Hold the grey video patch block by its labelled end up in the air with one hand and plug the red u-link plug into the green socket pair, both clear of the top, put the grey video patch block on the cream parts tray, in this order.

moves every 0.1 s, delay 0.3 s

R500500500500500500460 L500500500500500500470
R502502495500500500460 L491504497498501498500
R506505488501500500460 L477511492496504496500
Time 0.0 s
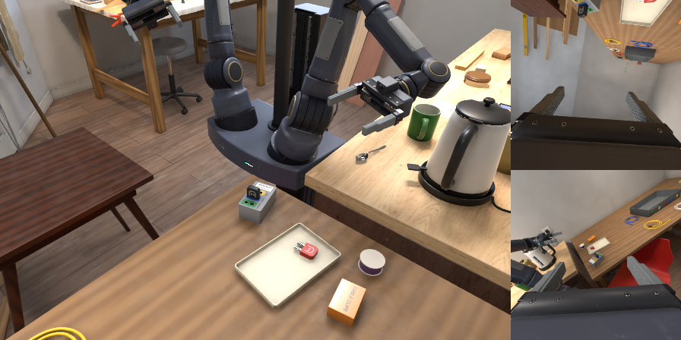C537 R437570494548532418413531461110e463548599 L547592424412517457546511412110e563545509

R509507480 L463518487492507493500
R511509475501501499460 L455522484490509490500
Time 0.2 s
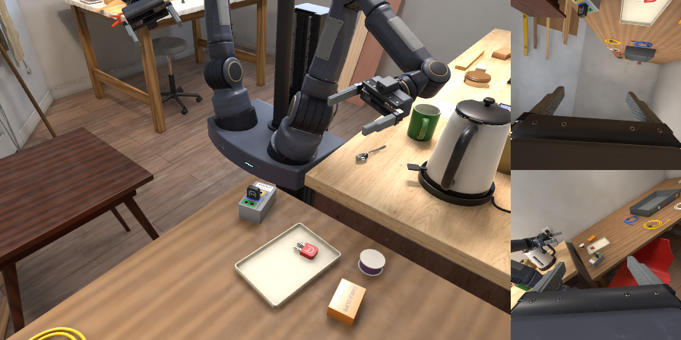C537 R437571494548532418413531461110e462548599 L546592424412518457545510411110e563545508

R512510473501501499465 L454523484488510488500
R512510475502501499500 L458521487488510488500
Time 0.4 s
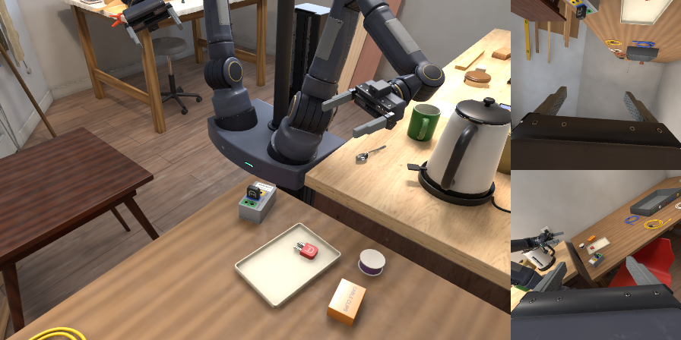C537 R439572490548532418413531462092e461548598 L539596422410519460541504409087e564545506

R511510476 L462520489487510487500
R510509477501501500500 L466518491487510487500
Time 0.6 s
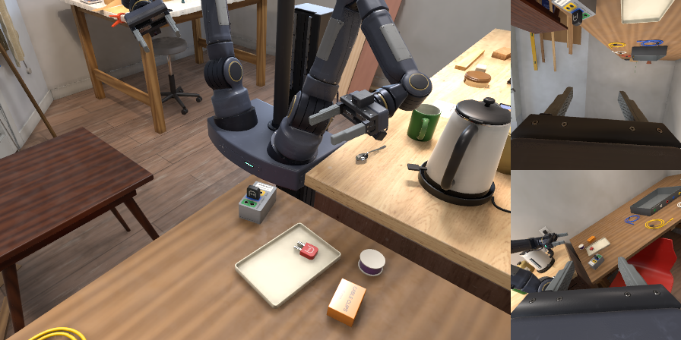C537 R441574484548532418413533462063e459547596 L529600418409523465535494406080e565545503

R510508479501501500500 L469517492487510488500
R510508480502501499500 L472516493487510488500
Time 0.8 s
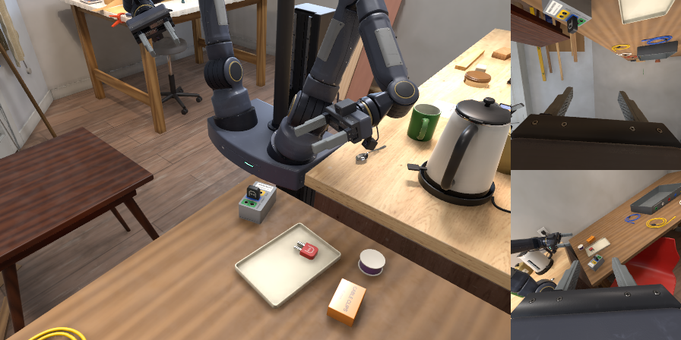C537 R444576479547533419413534463057e456546593 L521605416409528469527482405080e566545499

R509508480 L475515494487510488500
R509508481501501499500 L477514495487510487500
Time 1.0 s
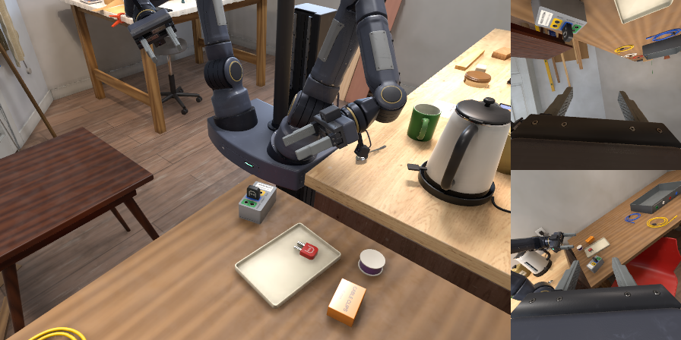C537 R446578474547534419413534464057e454546590 L515608414410534473518472406080e566545495

R509507482 L479514496488510488500
R508507482502501500500 L480513497488511488500
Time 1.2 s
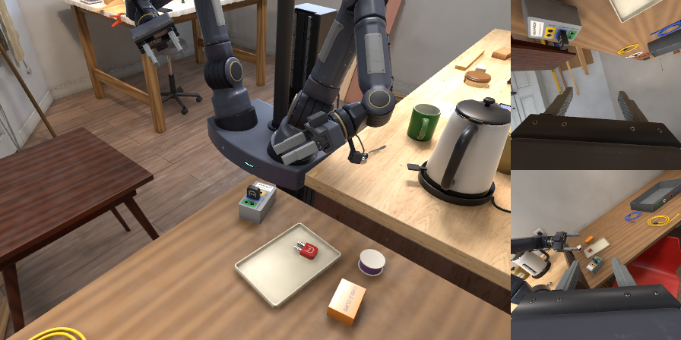C537 R448580469547535419413535465057e452546588 L508612412411540477506460409080e566545491

R508507482 L482512497488511488500
R509506483501501499500 L483511498487510488500
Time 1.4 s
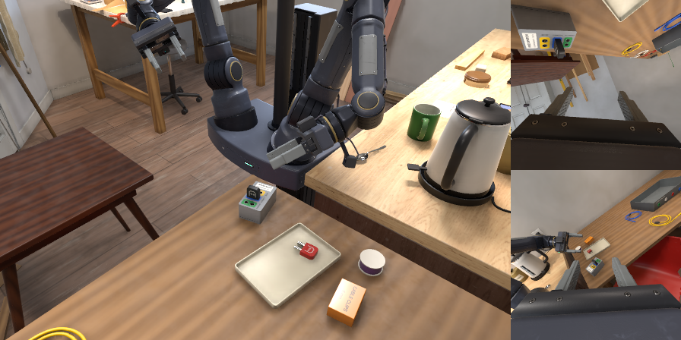C537 R449581466547535419413536466057e451545585 L505615412413545479498453411080e566545488

R508506484501501499500 L485511499487510488500
R508506484502500499500 L486511500487510488500
